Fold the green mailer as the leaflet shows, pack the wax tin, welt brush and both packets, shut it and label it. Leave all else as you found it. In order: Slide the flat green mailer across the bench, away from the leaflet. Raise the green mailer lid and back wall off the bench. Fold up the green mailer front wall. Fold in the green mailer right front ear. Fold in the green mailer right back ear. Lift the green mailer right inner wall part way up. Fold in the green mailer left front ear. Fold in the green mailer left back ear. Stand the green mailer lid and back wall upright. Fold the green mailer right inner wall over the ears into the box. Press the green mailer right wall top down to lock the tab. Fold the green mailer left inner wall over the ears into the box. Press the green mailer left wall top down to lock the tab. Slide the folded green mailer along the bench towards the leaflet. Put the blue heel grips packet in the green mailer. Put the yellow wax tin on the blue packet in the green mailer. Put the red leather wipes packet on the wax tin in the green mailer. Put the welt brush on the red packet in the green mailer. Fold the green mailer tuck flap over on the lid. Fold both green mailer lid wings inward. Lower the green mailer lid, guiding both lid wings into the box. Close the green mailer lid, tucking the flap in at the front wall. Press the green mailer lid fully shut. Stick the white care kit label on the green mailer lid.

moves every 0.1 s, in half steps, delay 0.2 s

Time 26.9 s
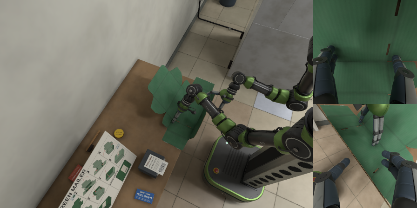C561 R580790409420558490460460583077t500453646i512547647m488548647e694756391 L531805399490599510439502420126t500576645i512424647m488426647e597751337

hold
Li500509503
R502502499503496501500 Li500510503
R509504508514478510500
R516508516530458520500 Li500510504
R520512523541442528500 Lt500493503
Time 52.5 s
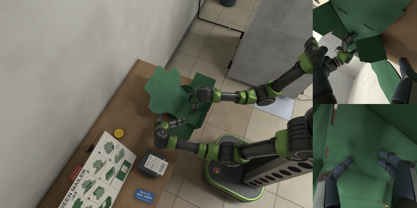C561 R550804413483598496510498401061t500461646i512540647m488537647e647756401 L517789385560541568422546541126t500588637i512412638m488412638e580749317

Ri500497500 L528498535504504499500
L535496516509500497500
Rt500495500i500497500 L543494496516496497500
Ri500496500 L547494484520494496500
L549496477523492499500
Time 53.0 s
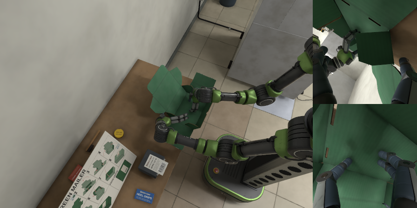C561 R550804413483598496510497400061t500460646i512539647m488537647e647756401 L523789390563538567424548545126t500589637i512412638m488412638e583751317

L549498475527492504500
Rt500496501 L551504475530490509500
Ri500496501 L551508477534490518500
Rt500497501i500495500 L544514481534492520500
L530514488530494520500
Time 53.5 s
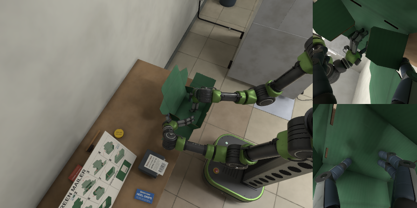C561 R550804413483598495510497401061t500460645i512539646m488537647e647756401 L532788386559527576421538548126t500590636i512412638m488412638e597756311

L510514499522496516500
L495510510514498510500
Rt500498501 L485508518509498508500t500497502
Ri500494500 L477506520
Ri500494501 L475508521504500505500i500502501
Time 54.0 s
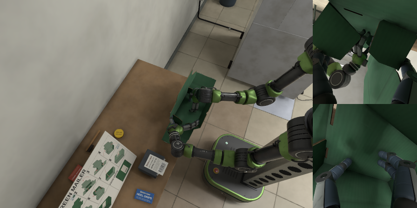C561 R550804413483598496510497401061t500460645i512539646m488537647e647756401 L535790385553520582416521550126t500590636i512411637m488412638e602757310

L475510519503500508500t500498501
Ri500493501 L476510516503500509500i500504502
Rt500499501 L478512516506500511500i500504502
Ri500493500 L483512512i500511507m500510506
L492512509t500501499i500513508m500514508
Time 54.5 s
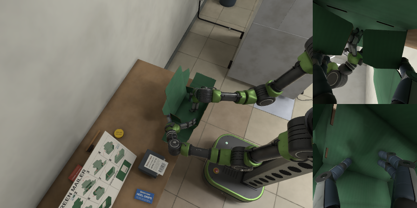C561 R550804413483598495510497401061t500460645i512539647m488537647e647756401 L530791388552520583415517550126t500588637i512411637m488412638e596756311

L501510504
Rt500500502i500492500 L506508500i500510506m500505503
L508508499t500502499i500506504m500503502
Rt500500501 L510508499i500507504
L511508501i500505502m500499500
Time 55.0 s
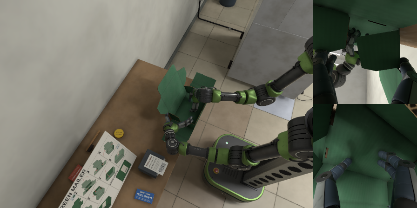C561 R550804413483598495510497401060t500460646i512538647m488537647e647756401 L529791389552520583415516550126t500589636i512418642m488425646e595756312

Ri500493499 L513510500t500497502i500506503m500502501
L513510500t500494503i500508503m500505501
Rt500500501 L512510498t500492504i500509503m500507502
Rt500500501i500496500 L512510498t500493504i500508503
Ri500497500 L514510497t500494504i500507503m500504502
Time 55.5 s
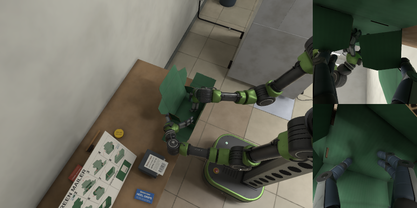C561 R550804413483598496510498401058t500461646i512535646m488537647e647756401 L530791388552520583415516550126t500588637i512423645m488429647e596756311

L513512500t500494503i500507503m500504501
Ri500498500 Lt500494503i500507503m500504501
Lm500503500
Ri500499501
Ri500500501 L507512502503500508500t500492505i500511501m500507499
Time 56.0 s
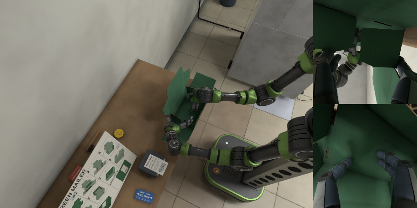C561 R550804413483598496510498401058t500461646i512535646m488537647e647756401 L531791387552520583415516550126t500580641i512429647m488435649e598756311

Rt500500501 Lt500494504i500510500m500505498
Rt500500501i500501501 Lt500496503i500508500m500503498
Rt500499500
Rt500499500i500502501 Lt500498501
R504510501 Lt500499501
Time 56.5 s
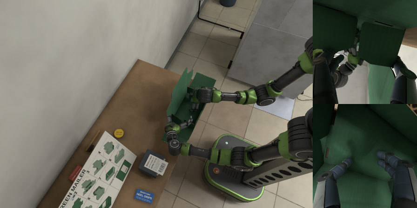C561 R550804413483598496510498401058t500461646i512535646m488537647e647756401 L531791387552521583415516549121t500575645i512433646m488441647e598756311

R504492501i500503501
R501462502502500499500 Li500504501m500499500
R498426507508504499500i500503501
R499398515511508501500i500501500 L506512500504502507500
R506388525504514501500t500501500
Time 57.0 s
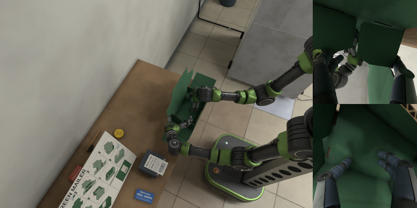C561 R550800413483599497510498400060t500460646i512538647m488537647e647756401 L531791388552521583414516549122t500575646i512432645m488441647e598757311

R520396542490520501500t500505500i500494499m500495500
R535408562474524504500
R547422577460524507500t500505500m500495500 Lt500500499
R556432587451522512500t500504499i500497500
R562438591449520519500t500511498i500492499m500492499
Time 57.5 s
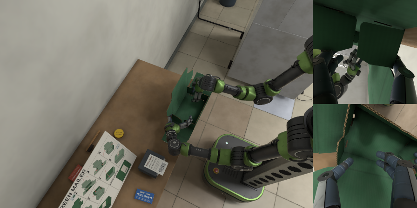C561 R554780422481598491497490401051t500465646i512533647m488533647e645755404 L531791388552520583415516550122t500575645i512432645m488440647e598756311

R565442592453518524500t500501500i500499500m500499500
R565448592458516527500 Lt500500501
R565456594463518529500
R566472598465522527500
R567488600466526524500
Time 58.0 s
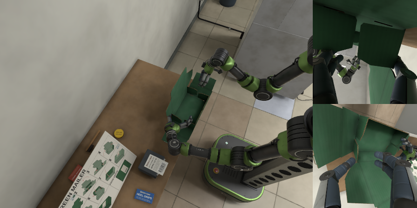C561 R566769440464586465489458410046t500468646i512531646m488531647e652757412 L531791388552520583415516550124t500577645i512432645m488440647e598756311

R569508599462530519500
R570524597459534516500
R570540590454538513500
R572550583449538513500
R569562574446534514500
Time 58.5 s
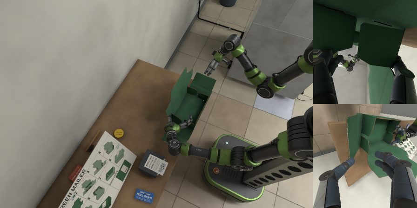C561 R580771460442566452478431431047t500467646i512531646m488531647e659757416 L531791388552520583415516549124t500577645i512432645m488440647e598756311

R563576563442528517500
R542588539449514519500
R513596506465494522500
R484592476484476520500
R465582457500464519500
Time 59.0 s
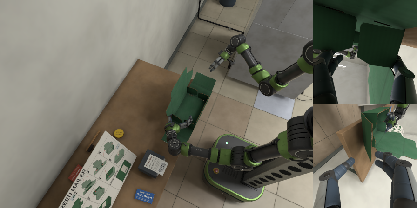C561 R588784469430542442480411459047t500467646i512531646m488531647e663757419 L531791388552520583415516550124t500577645i512432645m488440647e598756311

R458564451511462513500
R464548455514466510500
R474532466513476506500
R485518480
R494508489
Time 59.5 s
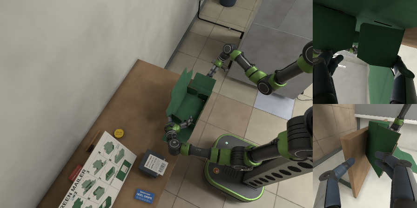C561 R582797461441538428499411454047t500467646i512531646m488531647e661757420 L531791388552520583415516550124t500577645i512432645m488440647e598756311

hold
hold
hold
R489472478503500501500
R475448458504502501500
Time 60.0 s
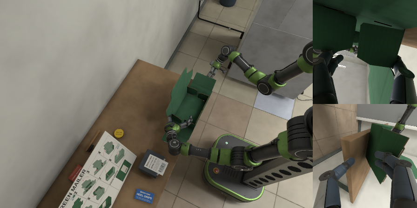C561 R581798460443539428500412452047t500467646i512531646m488531647e660757420 L531791388552520583415516550124t500577645i512432645m488440647e598756311

R467426439507502502500
R462420430508504499500
R463426420511506494500
R459434415514508491500
R449450411523506492500
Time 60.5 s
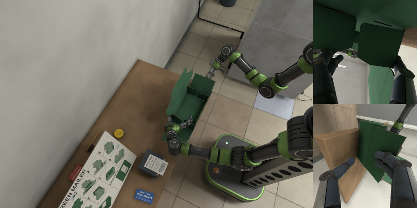C561 R574785448442544432498415447046t500467646i512531646m488531647e663758413 L531791388552520583415516550124t500577645i512432645m488440647e598756311

R440464415530502496500m500501500
R446484425532500496500
R457500441532504496500i500501500
R470514453530508494500
R478524461530510494500
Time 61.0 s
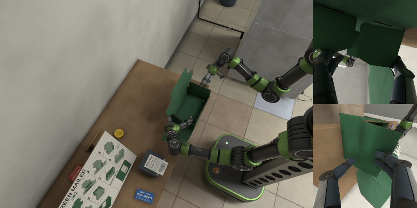C561 R565780434442558442493426433046t500467646i512530646m488532647e664759408 L531791388552520583415516550124t500577645i512432645m488440647e598756311

R483532468530512494500i500502501
R487534473530512494500
R491528480522510497500
hold
hold
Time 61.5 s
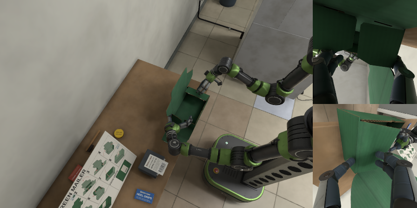C561 R562786429441570458485441421048t500467646i512532647m488532647e668759404 L531791388552520583415516550124t500577645i512432645m488440647e598756311

R499504496502500499500
hold
Ri500499500
R503504497i500500501m500501500
R515516489503502497500t500499500
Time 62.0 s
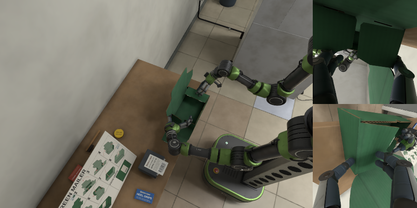C561 R562786428441571461484443420048t500467646i512533647m488532647e669759404 L531791388552520583415516550124t500577645i512432645m488440647e598756311

R530530482507504496500t500500499i500499500m500499500
R527538480512506492500t500501500m500499500 Li500502501m500495499
R518538485518508490500t500501500 Lt500498501i500499502m500491500
R508536491519510487500t500506499i500494499m500496499 L508512497t500497500i500497501m500489499
R501536496519510487500 Li500498501m500492499
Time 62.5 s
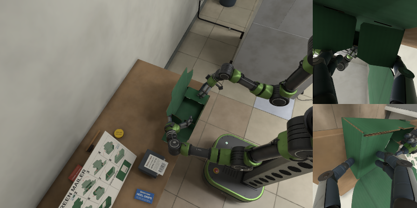C561 R565791426442575467480448417049t500466645i512535647m488532647e673759402 L531791388552520583415516550126t500576645i512430645m488436647e598756311

R499532498521510487500 L509512497t500497500m500496500
R498530501523510488500t500502500 L511512496i500500501
R498528501525512487500 Li500501501
R499524503525512487500t500503500i500493499m500497500 Li500501501
R499520504523512486500t500504499 Lt500499501
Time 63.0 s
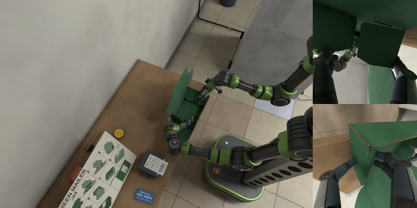C561 R565797426447583482470462412042t500471644i512532646m488528646e672759402 L531791388552520583415516550126t500573645i512427646m488428647e598756311

R500516506523512486500t500505499i500492499m500496500 Li500501501
R503514508521510487500t500506499i500492499m500495499
R503512508520510489500t500505499i500492499m500495499
R503510509t500506499i500492499m500494499
R503508509t500506499i500492499m500494499
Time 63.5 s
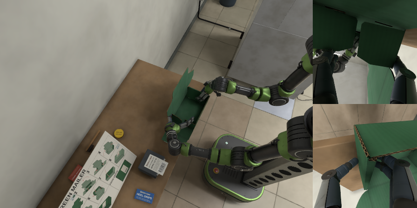C561 R565801428454589500460480411027t500479643i512524645m488522645e669759403 L531791387552520583415516550126t500574645i512427647m488428647e598757311

R505506509496502501500t500506499i500492499m500494499
R504504507487500506500t500506499i500492499m500494499 Li500502500
R504502505482500510500t500506499i500492499m500493499
R503500503479500513500t500506498i500492498m500493499 Li500502500
R503500503479500513500t500507498i500492498m500492499
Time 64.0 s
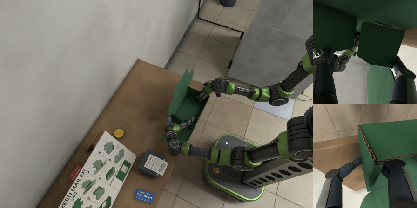C561 R566802429452588496460474412011t500487642i512515645m488515644e669759403 L531791388552520583415516550126t500574646i512428647m488428647e598757311

R501500502479500513500t500507498
R501500502484500509500t500507498i500494499m500493498
Rt500507498m500493498
hold
Rt500508498i500495499m500492498
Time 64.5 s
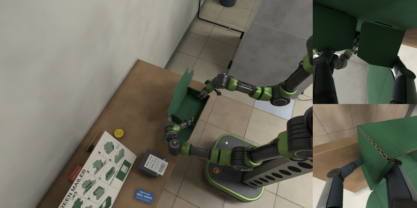C561 R566802429446583487462462416006t500489642i512511644m488513645e672759402 L531791388552520583415516550126t500574646i512428647m488428647e599757311

Rt500510496i500494498m500490496
Rt500512495i500492497m500489495
Rt500513494i500491497m500487495
hold
Rt500511495i500493497m500489496 Li500501501
Rt500504499i500498499m500496499
Rt500499500i500501500m500501500
Rt500498500i500502500m500502500
Rt500498500i500503500m500503500 Lt500498500
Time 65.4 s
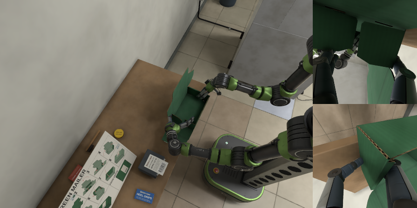C561 R566802429446583487462462416006t500488643i512511645m488513646e672759402 L531791388552520583415516550126t500574646i512427647m488428647e598757311

hold
Rt500499500m500500499 Li500501500
Ri500499499
R502500499501500497500 Lt500498500
R501498497512500492500i500498499 L509512497t500499500i500502500m500501500
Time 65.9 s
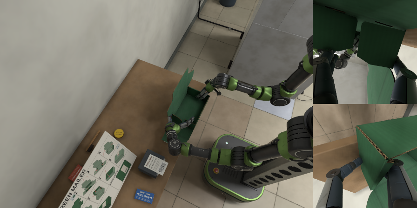C561 R566802429446583486462462416013t500486643i512515645m488517646e672759402 L531791388552520583415516550126t500572645i512428647m488428647e598757311

R499498496525500485500 L511512496
R499498496534500480500i500497499m500498499
R499496496537500479500 Lt500500501i500502501
R499496498523500488500
R499498498509500497500i500497499m500499500
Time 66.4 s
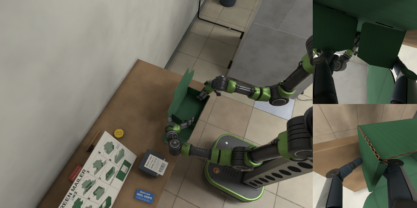C561 R566802429454589499459478411012t500486643i512515645m488516645e669759403 L532791387552520583415516550126t500572645i512429646m488429647e599757311

R502498499499500503500m500500501
Ri500497499
Rt500501500i500497499
Rt500494503i500503501m500499501 Lt500498501
Ri500504502m500497501
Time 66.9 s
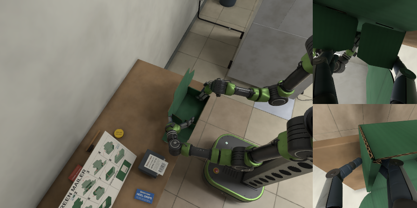C561 R565801429455589502459482410012t500486643i512515645m488515646e668759403 L532790387552520583415516550126t500573646i512429647m488429647e599757311

Lt500498500
Rt500503499i500498500m500498499
Rt500512495i500491497m500492496
Rt500519492i500486495m500486494
Rt500517493i500486495m500486494 Li500503500
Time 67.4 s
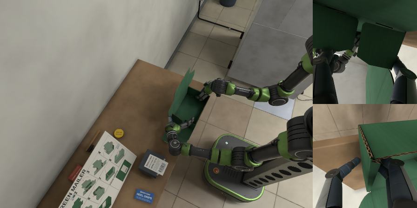C561 R566801429455589502459482410010t500487643i512514645m488513645e669759403 L532791387552520583415516550126t500571646i512428646m488429647e599757311

R500500500t500514494m500488495
Li500503501
Rt500513494i500490496m500488495
hold
hold
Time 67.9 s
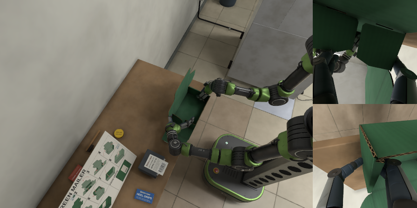C561 R566801429455589502459482410004t500489642i512511644m488510644e669759403 L532791387552520583415516550126t500571646i512428646m488429647e599757311

Lt500501500i500504502
hold
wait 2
L509504501i500505502
L508496506t500503500i500502502m500497500
L506486506i500501502
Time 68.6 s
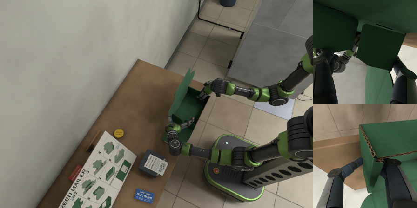C561 R566801429455589502459482410004t500489642i512510644m488510644e668759403 L532790387552520583415516550126t500573645i512428647m488429647e599757311

L501478502
L489476478i500501501
L476478453i500499500
L465484434i500498499
L460488425
